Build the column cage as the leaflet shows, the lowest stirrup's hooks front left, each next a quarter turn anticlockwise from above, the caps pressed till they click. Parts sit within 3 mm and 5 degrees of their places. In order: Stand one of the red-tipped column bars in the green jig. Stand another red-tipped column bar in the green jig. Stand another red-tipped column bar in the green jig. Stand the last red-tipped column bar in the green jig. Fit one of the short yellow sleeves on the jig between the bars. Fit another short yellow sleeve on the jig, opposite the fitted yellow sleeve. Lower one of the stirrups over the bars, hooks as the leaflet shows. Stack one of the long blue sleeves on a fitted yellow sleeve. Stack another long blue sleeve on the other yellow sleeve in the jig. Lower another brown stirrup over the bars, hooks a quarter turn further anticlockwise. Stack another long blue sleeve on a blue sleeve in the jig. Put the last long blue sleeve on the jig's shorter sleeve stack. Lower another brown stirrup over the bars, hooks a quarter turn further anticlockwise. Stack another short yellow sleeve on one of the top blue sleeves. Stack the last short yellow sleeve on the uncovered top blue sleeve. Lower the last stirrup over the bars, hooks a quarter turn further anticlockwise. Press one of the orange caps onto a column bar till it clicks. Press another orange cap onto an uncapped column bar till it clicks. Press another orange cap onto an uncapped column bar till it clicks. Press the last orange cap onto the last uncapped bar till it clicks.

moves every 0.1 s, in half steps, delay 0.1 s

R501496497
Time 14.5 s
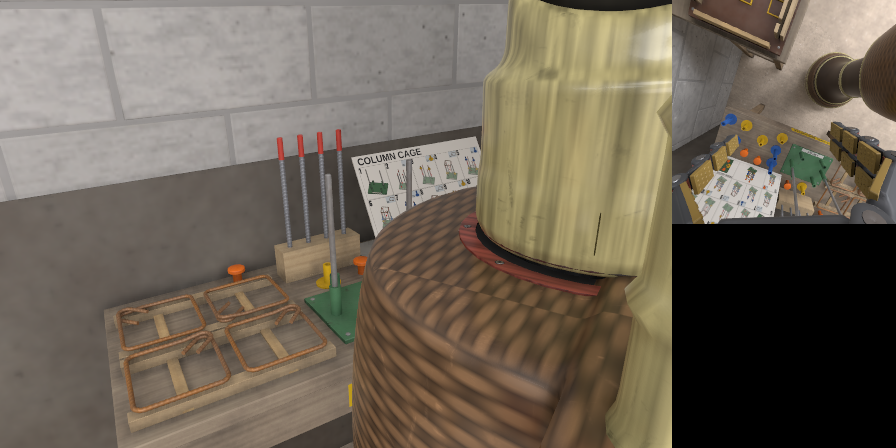C520 R606524432500600499439499421132e566389361

B500496500
B501487500
B503475500
B504464501
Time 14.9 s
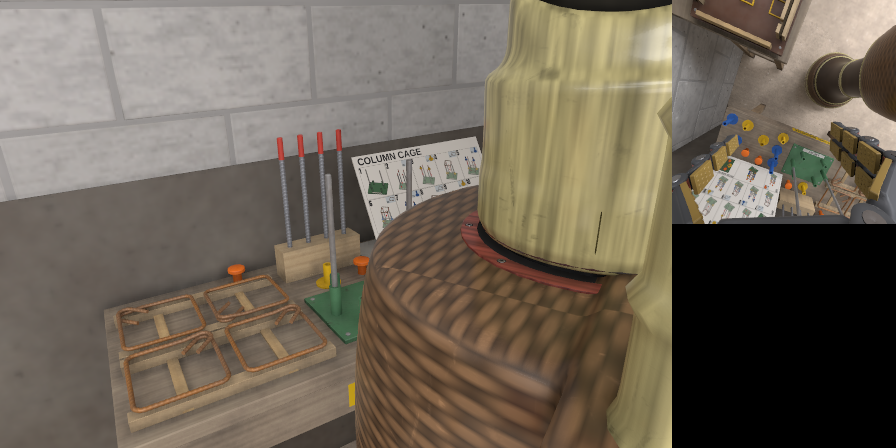C520 R607524434500600500439500421132e567389363

R504502505 B505455501
B505451501
B505450500
B504454500
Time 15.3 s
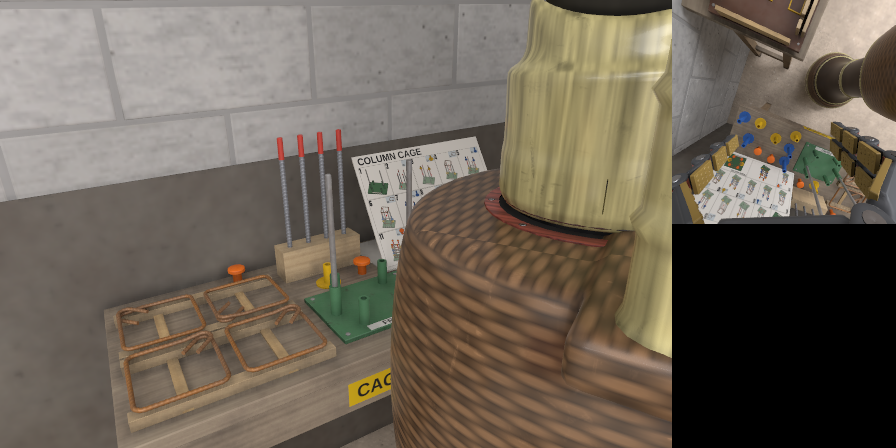C520 R617525451500600499439499421132e576390378

B504462500
B503474501
B501486500
hold
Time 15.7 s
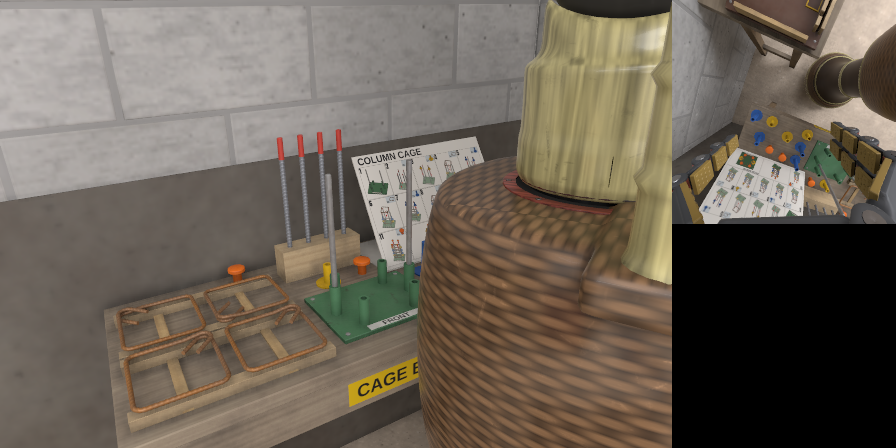C520 R624524462500600499439499421132e583389390

hold
hold
hold
hold
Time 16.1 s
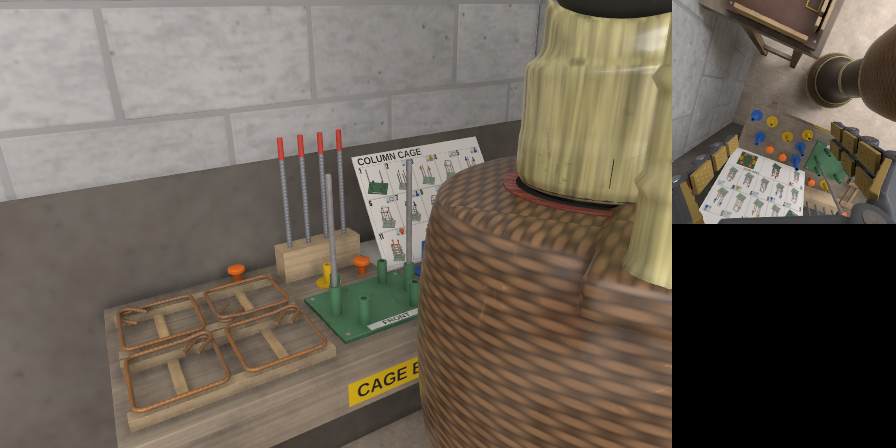C520 R624524461500600500439500421132e584389391

hold
hold
hold
R500498496
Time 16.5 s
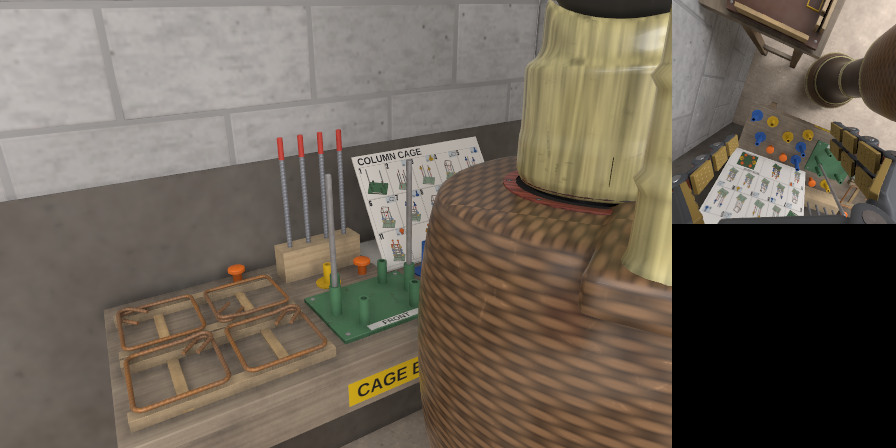C520 R624524462500600499439499421132e584389391

R501508497e504514505
R501522497e504526505
R501536497e502540506
R501544497e502546506
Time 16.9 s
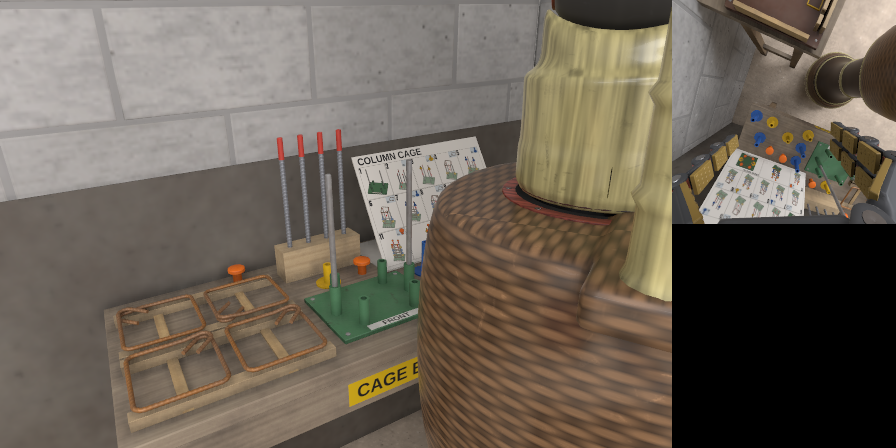C520 R624528462500600499439499421132e584392392

R499552496e505552507
R499548496e502550506
R499546496e502548506
R501538497e501546504
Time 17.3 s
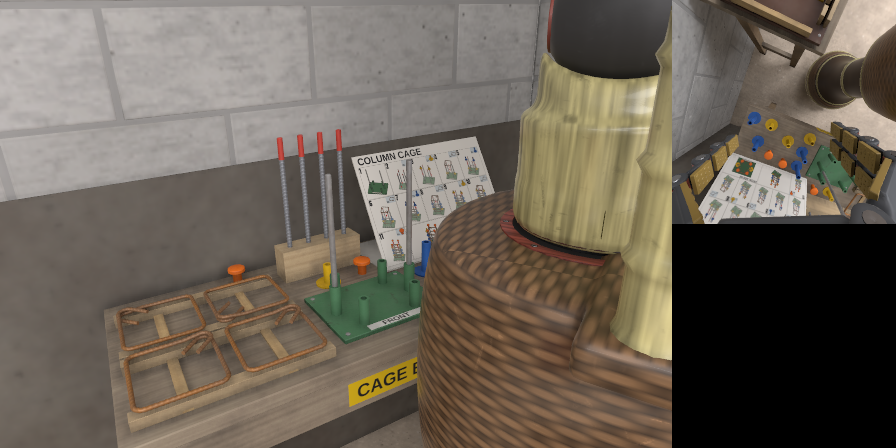C520 R624538462500600499439499421132e585401392

R500540496e503546503
R501538497e501546504
R500540496e501546504
R501540497e501546504
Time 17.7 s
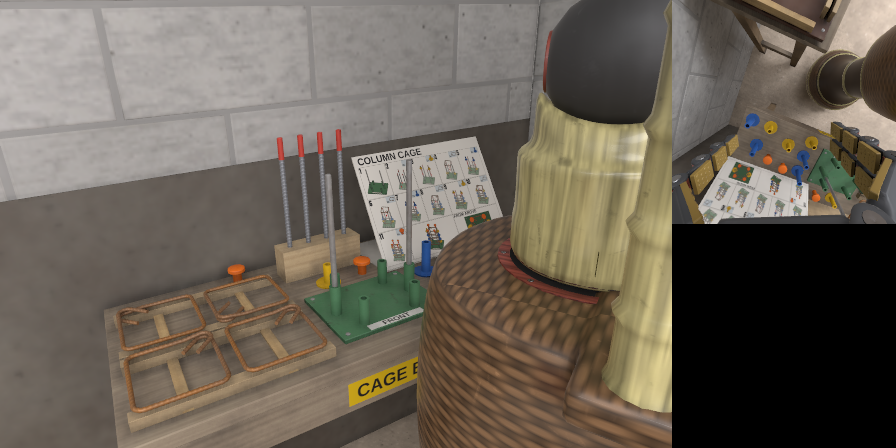C520 R624546462500600499439499421132e585410392

R501542497e501546504
R499540498e501546504
R499540498e501546504
R501534497e501544502
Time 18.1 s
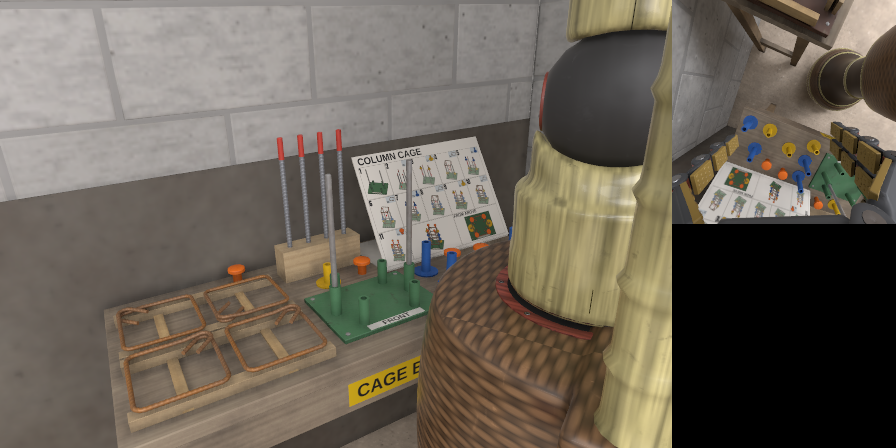C520 R624556462500600499439499421132e585419392

R500526496e499540498
Re499524496
hold
hold
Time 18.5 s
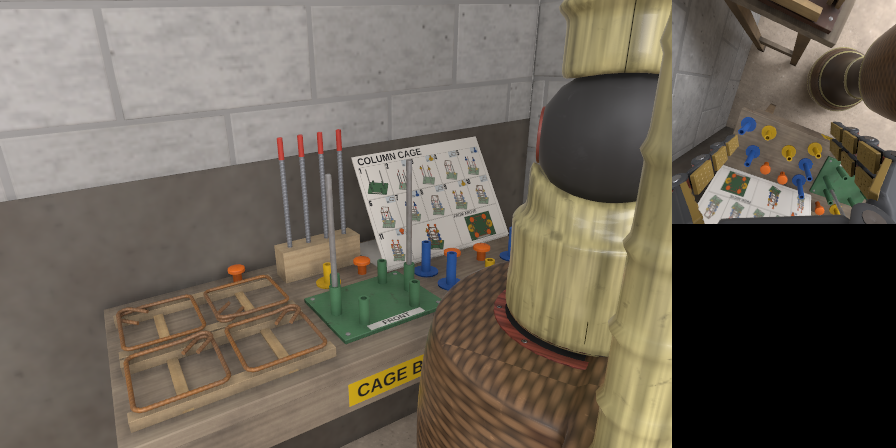C520 R624560462500600499439499421132e584426391

R501500497
hold
hold
R466488511500504500460
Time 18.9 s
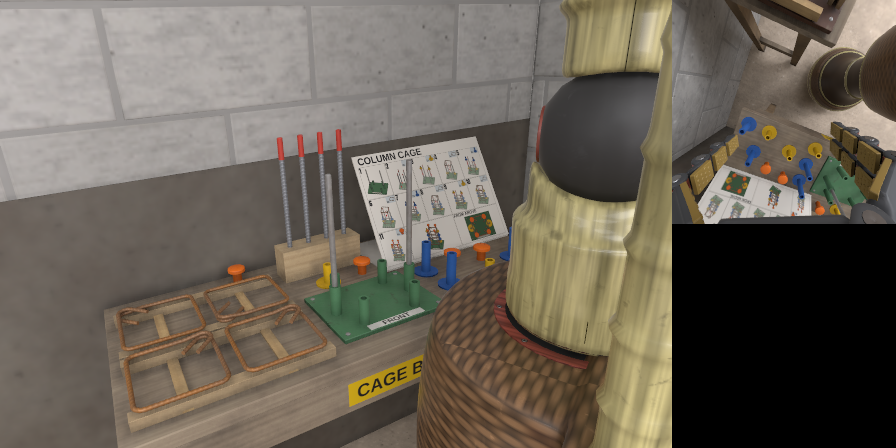C520 R624560462500600499439499421132e584426391

R429476528500506500460
R393464544500508500460
R377460548500510500500
R370456553501512502500
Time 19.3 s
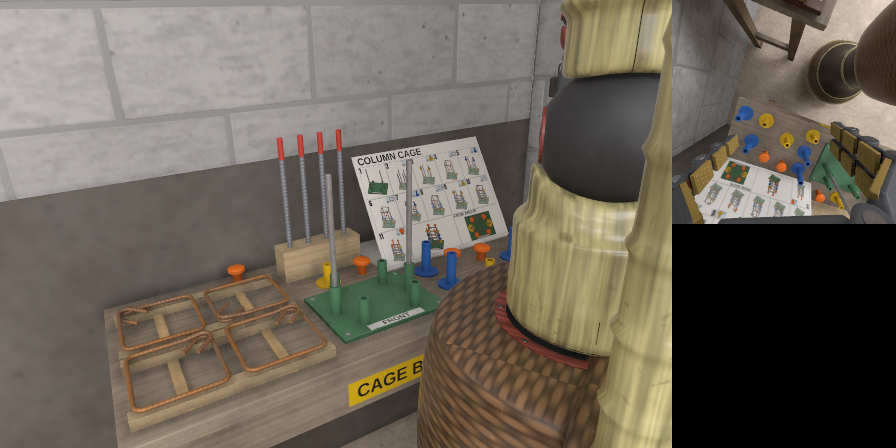C520 R609556468500600499435500424131e579424391

R370456553501512502460
R371456554501512504460
R370458551501512504460
R370456553501512504460
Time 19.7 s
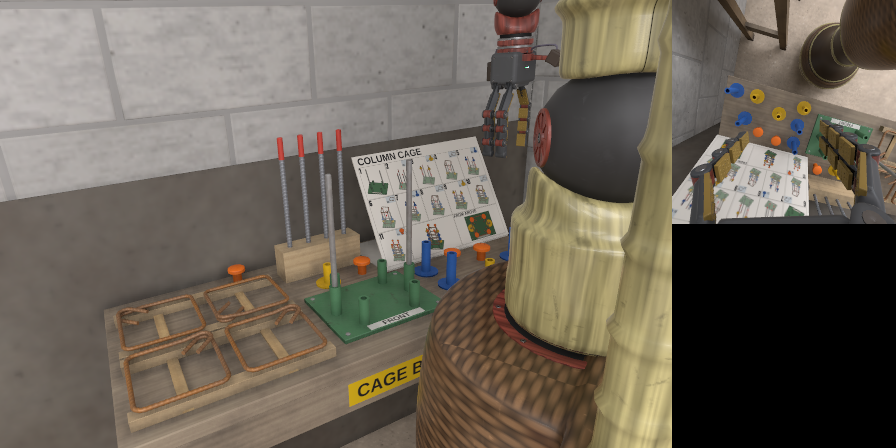C520 R583548480501600499429500430103e570423392

R370456553501512502460
R370458553501512502460
R370458553501510502460
R370458553501510504460
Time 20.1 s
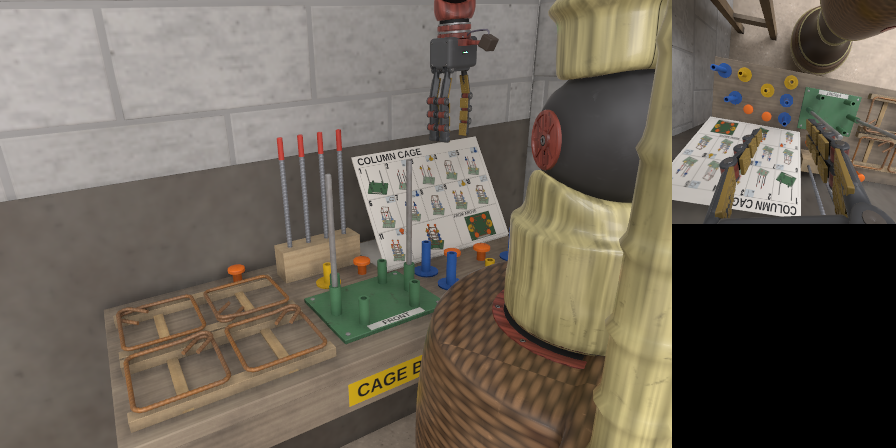C520 R557540491501600499423500436066e561423397

R370456553501512504465
R370456553501512504500
R370456553501512502500
R370456553501512502500
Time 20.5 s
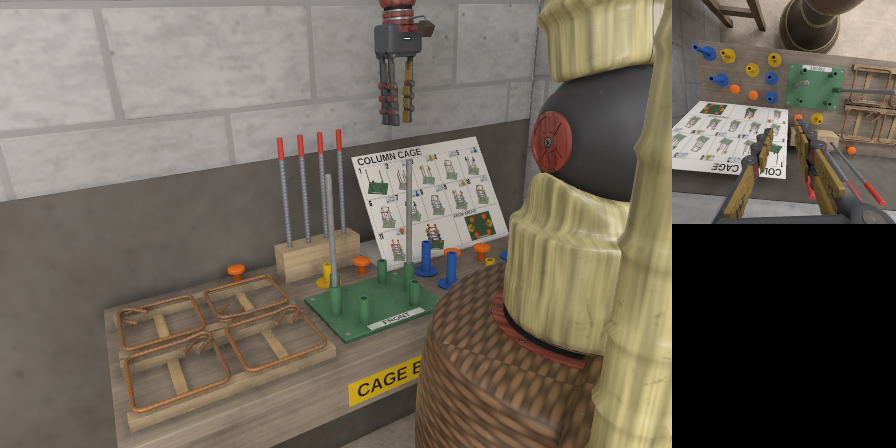C520 R531532502500600499418500443030e552426404

R370458553501512502500
R370466553501512502500
R373480549501512502500
R390508543501510502500
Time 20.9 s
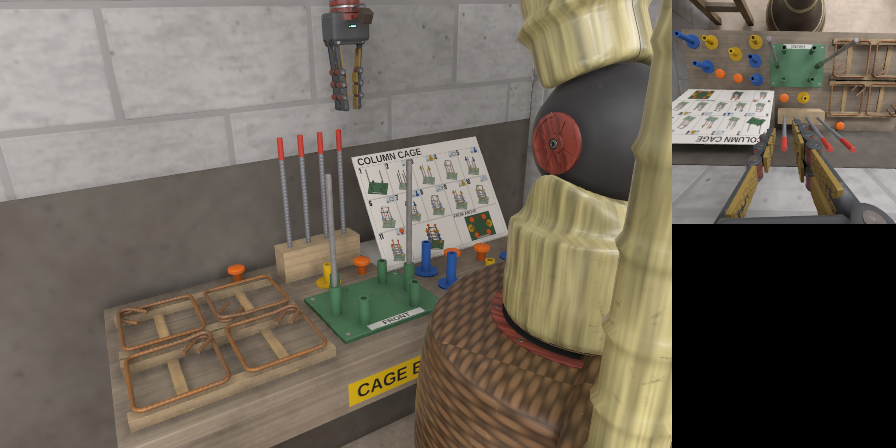C520 R505525513501600499414500450026e541433414

R416534533501508504500
R453548516
R482544505
R499526498
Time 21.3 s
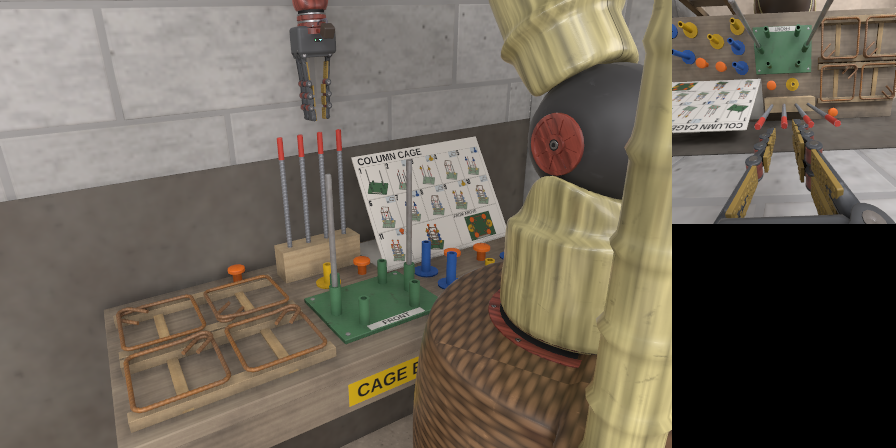C520 R490532519500600499411500454026e531443424

hold
hold
hold
hold
hold
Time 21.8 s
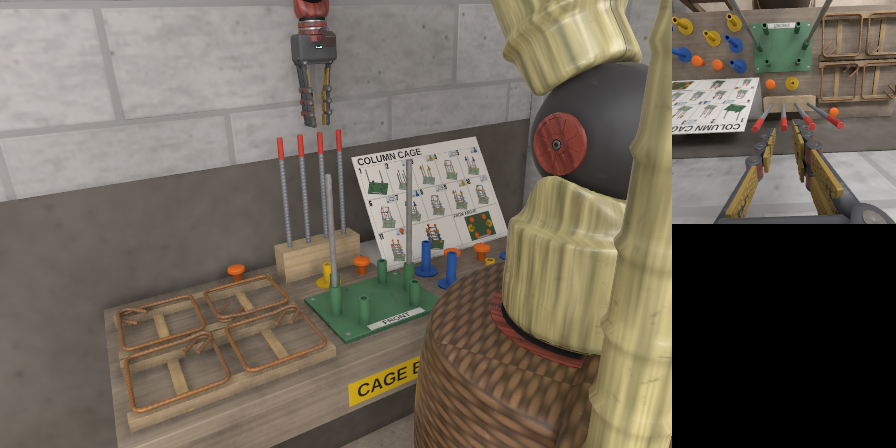C520 R490534519499600499411499454026e531444424

R502494495
hold
hold
R500496496
hold
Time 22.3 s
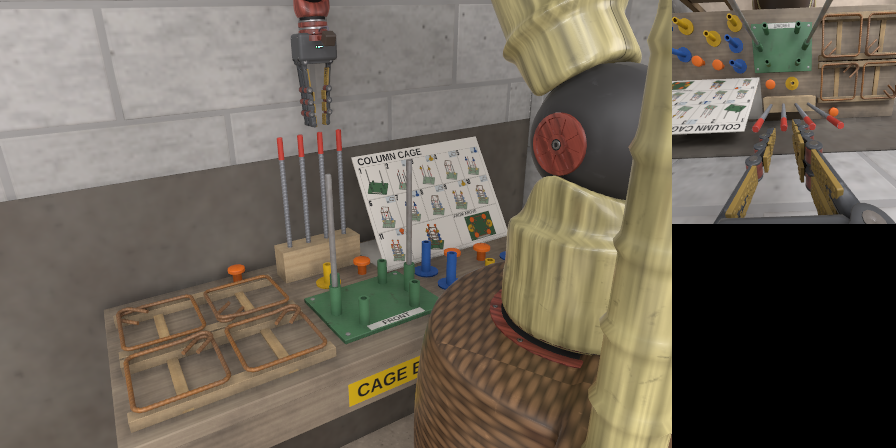C520 R490534519499600499411499454026e531444424

hold
R502518495
R503540492501502497500
R502558493
R500556496500500500473
R501544497
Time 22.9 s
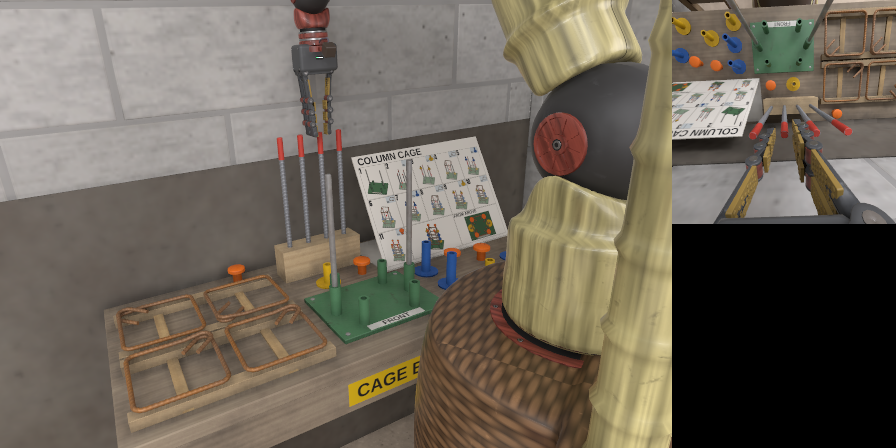C520 R491541518501600499411500455026e530445425

R501530497
R500512496
hold
R500496496
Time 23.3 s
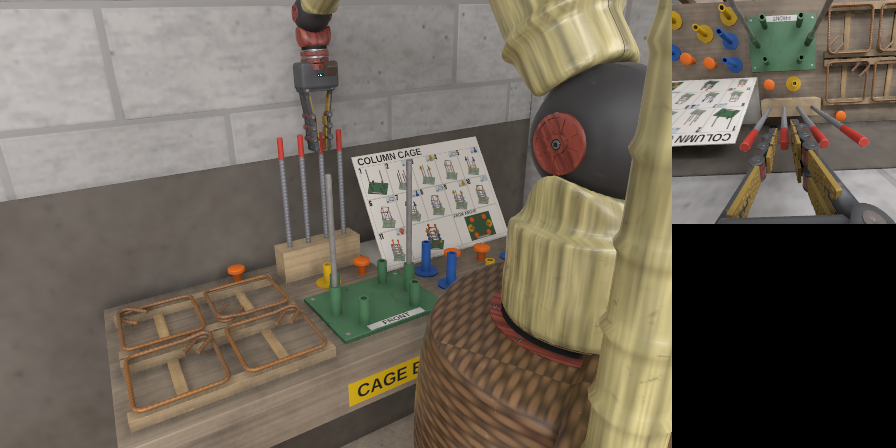C520 R491549518500600499411499454017e530447426

hold
hold
R501458497
R501418497
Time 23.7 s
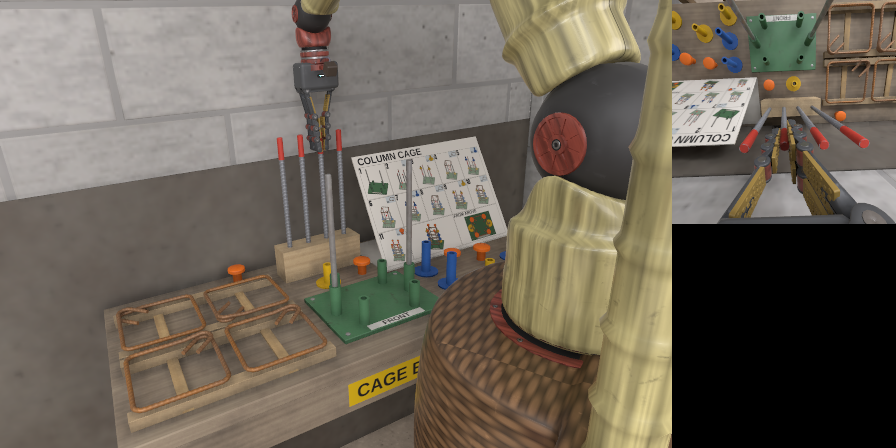C520 R491549518500600499411500454010e530447426

R503372497
R508362486
R527368464
R550394435
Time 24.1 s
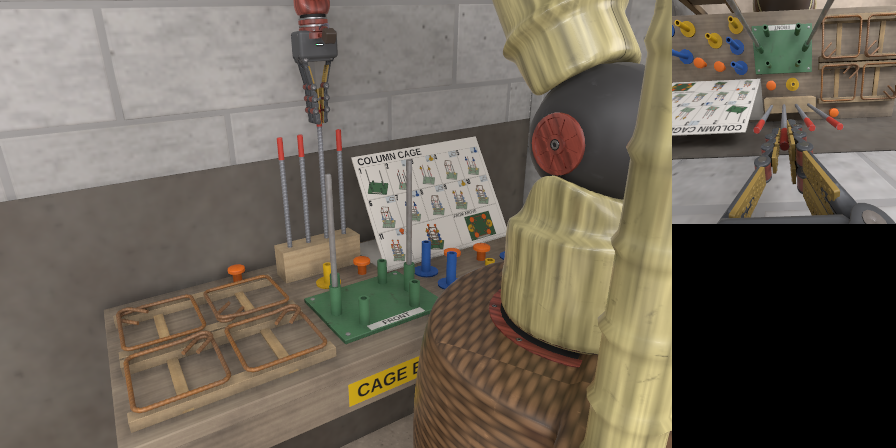C520 R491529518500600500411499454010e532441422

R572434410
R585464394
R589488386
R588496384
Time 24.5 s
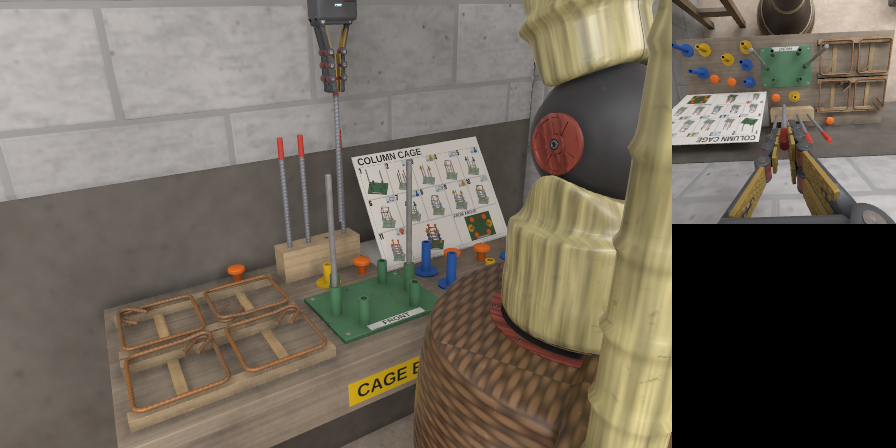C520 R504515502499600500411499454010e541427405

R587502387
R587506387
R588514389
R583526393
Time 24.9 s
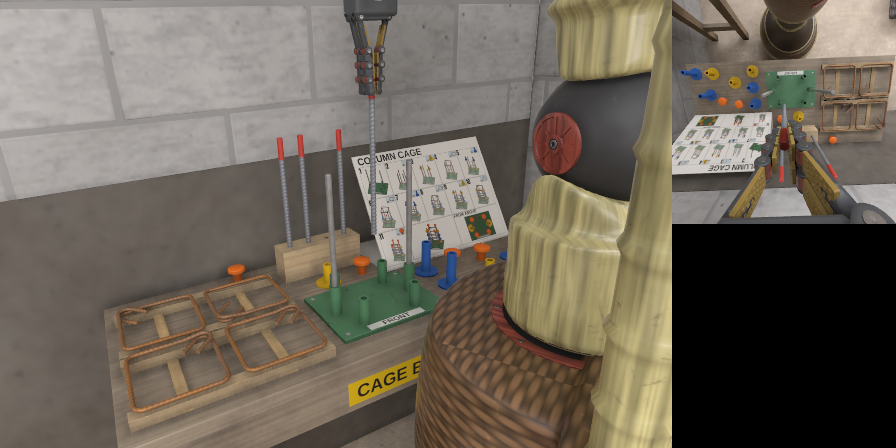C520 R521516480499600500411499454010e552417383

R568544411
R548558436
R526558466
R511546485
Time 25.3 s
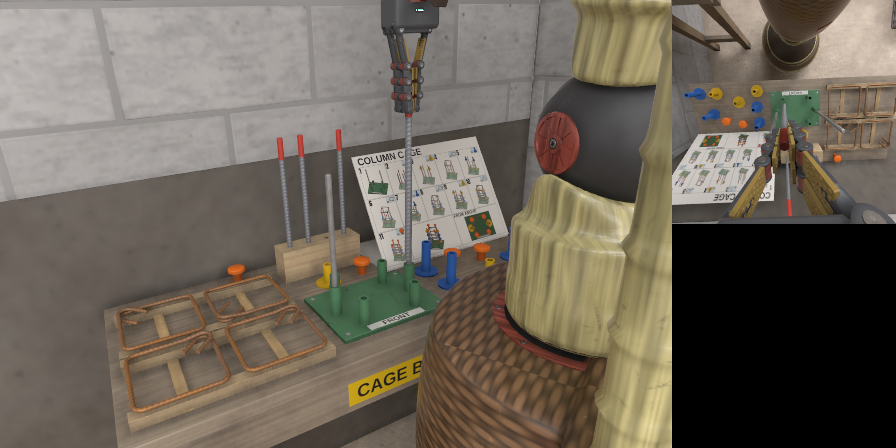C520 R535525462499600500411499454010e558415369

R504522494
R502504495
hold
hold
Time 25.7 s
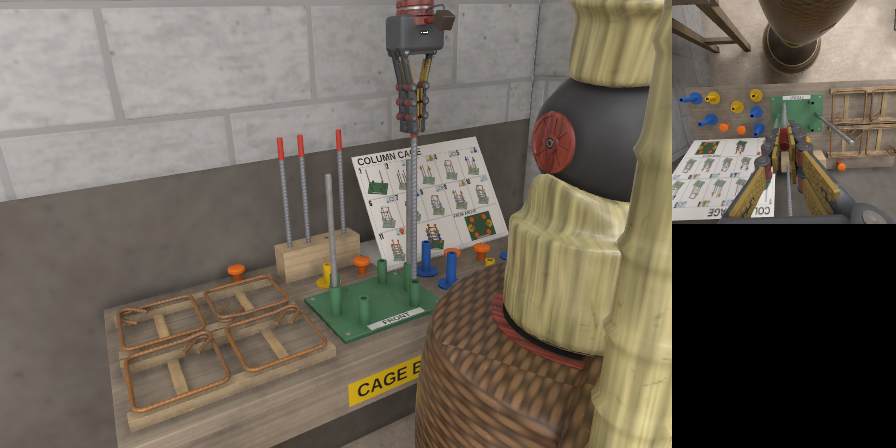C520 R536532461500600499411499454010e558415370

hold
R502500499
R504506500
R504510499
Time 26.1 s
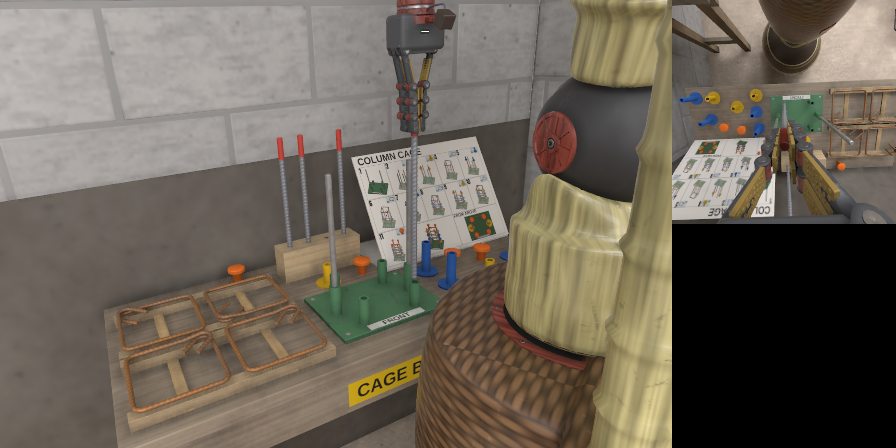C520 R536532460500600499411500454010e558415370

R503510497
R500508496
R500508496
hold
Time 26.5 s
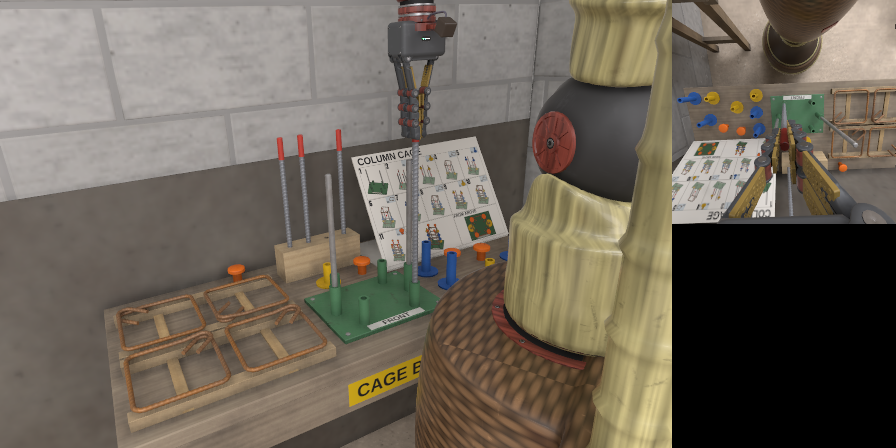C520 R537534461500600499411499454010e558416371

hold
hold
R500510496
R502526493
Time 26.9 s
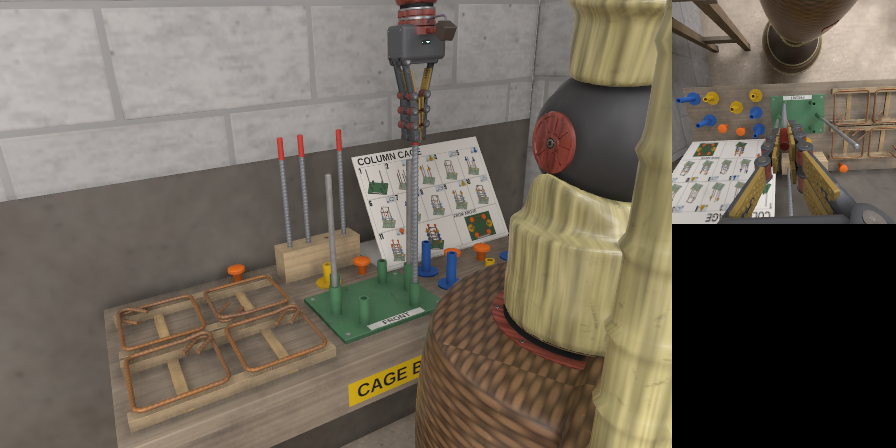C520 R537535461500600499411500454010e557416371

R502542493502500499500
R500546496
R500542496
R500528496
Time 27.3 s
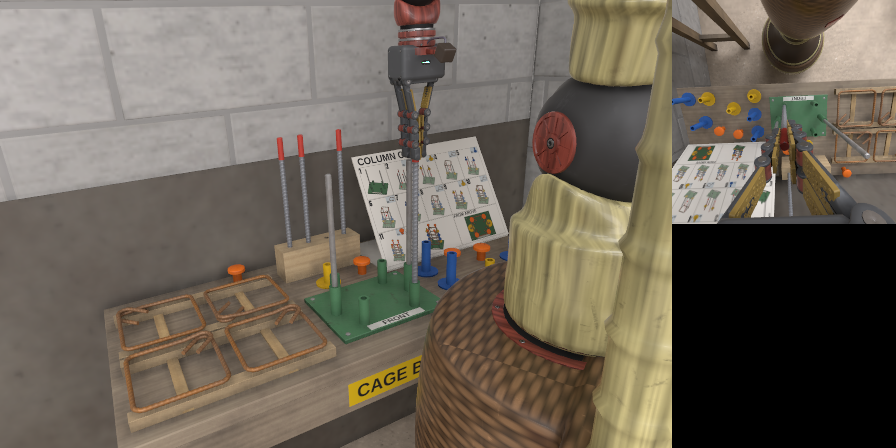C520 R537543460500600500411500454010e557417374

R501510497
hold
hold
hold
R501498497500500500517
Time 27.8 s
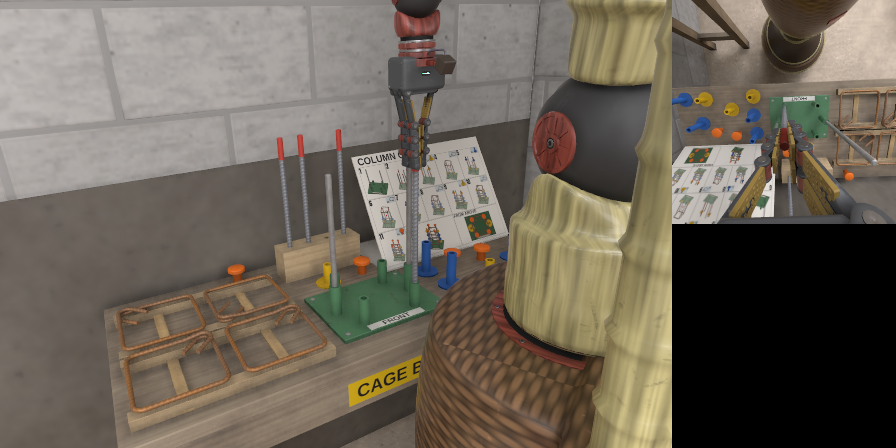C520 R537548460500600500411500454010e556418376

hold
hold
hold
hold
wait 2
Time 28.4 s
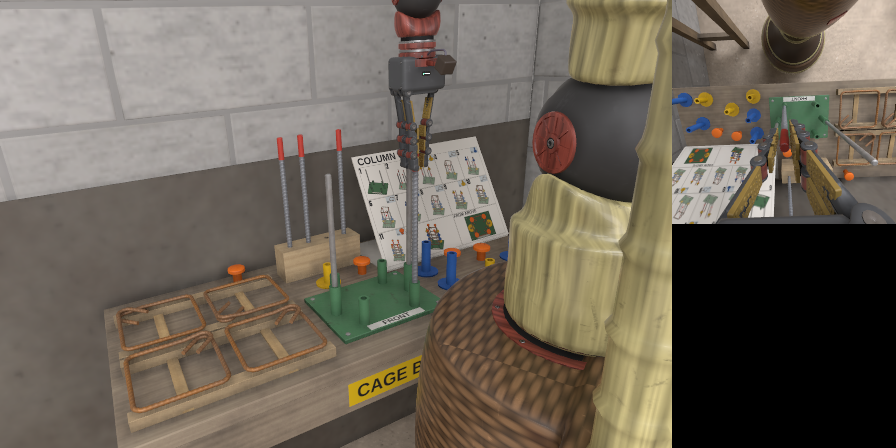C520 R537548460500600500411500454022e556418376

hold
hold
hold
hold
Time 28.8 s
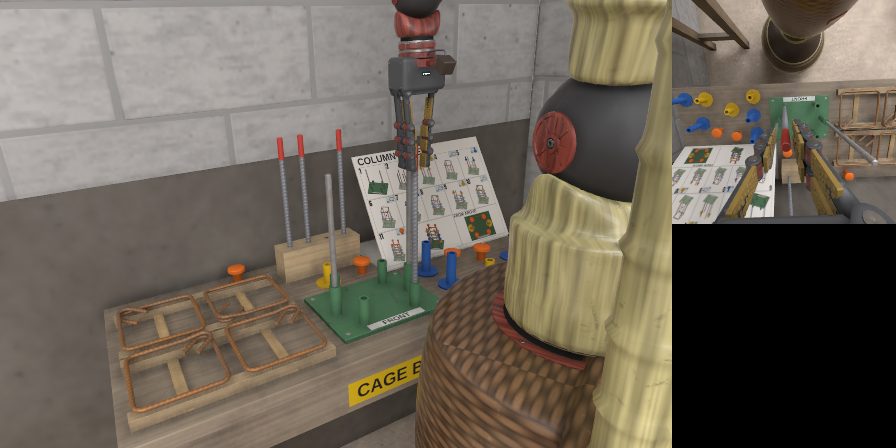C520 R537548460500600500411500454027e556418376

hold
hold
R501460497
R499422498
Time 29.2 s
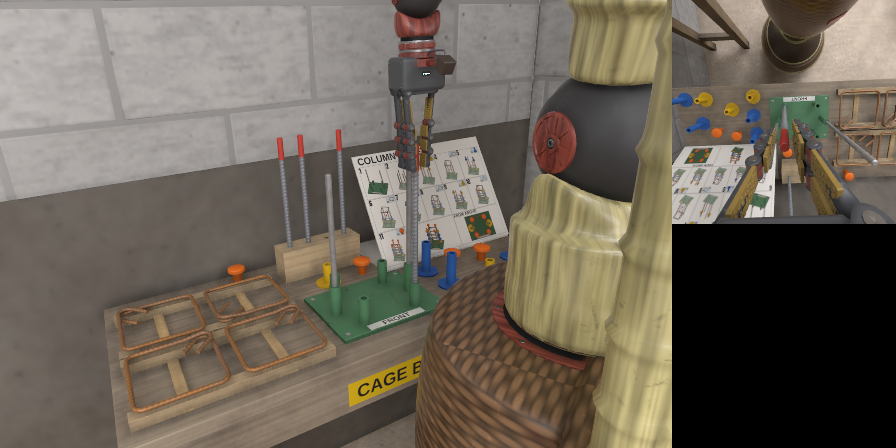C520 R537548460500600500411500454027e556418376

R490386508
R477380518
R447398546
R422428571
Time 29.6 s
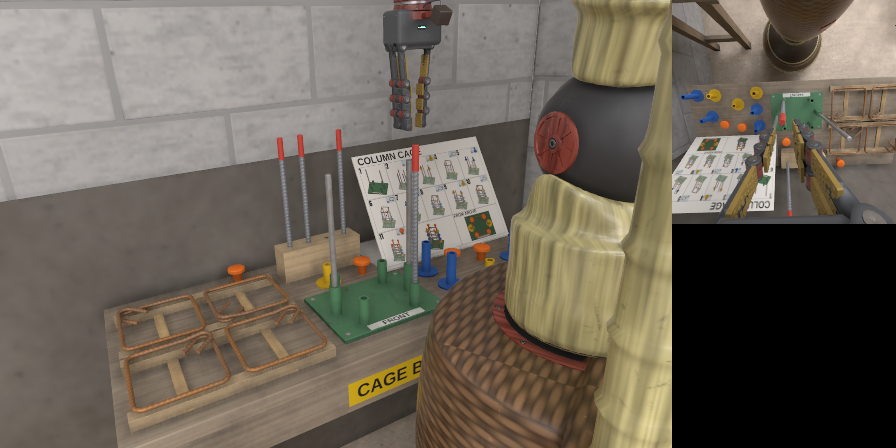C520 R534527462500600501411500454027e558415370

R404462589
R399482593
R398492591
R400494590
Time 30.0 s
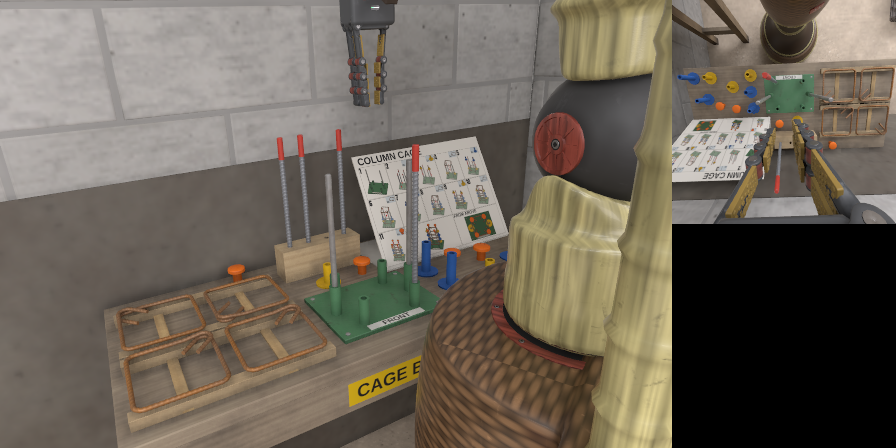C520 R515520480501600499411500454027e550418384

R398494591
R396498592
R397508589
R404524584
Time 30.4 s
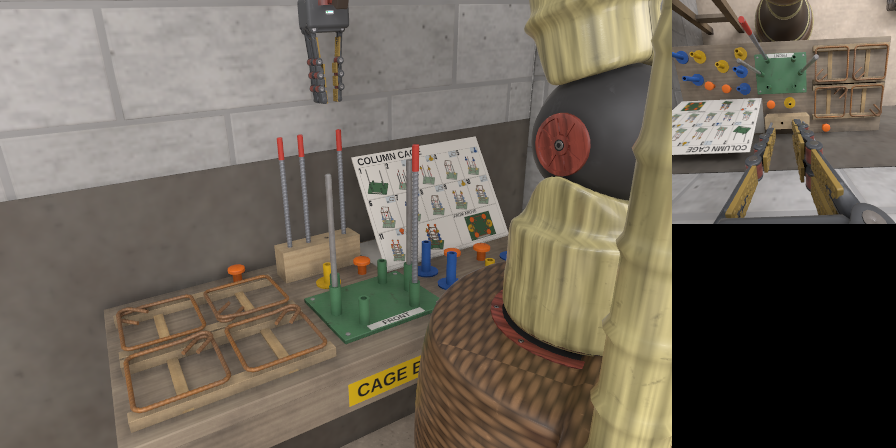C520 R495519499501600499411500454027e539427403

R423544566
R445556547
R470556522
R488544507
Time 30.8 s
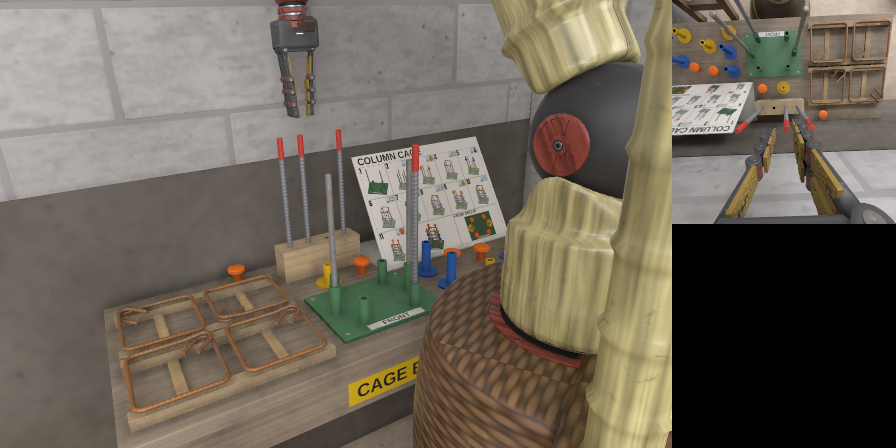C520 R481529512501600499411500454027e528440418

R497524499
hold
R499500498
R499500496500500500500
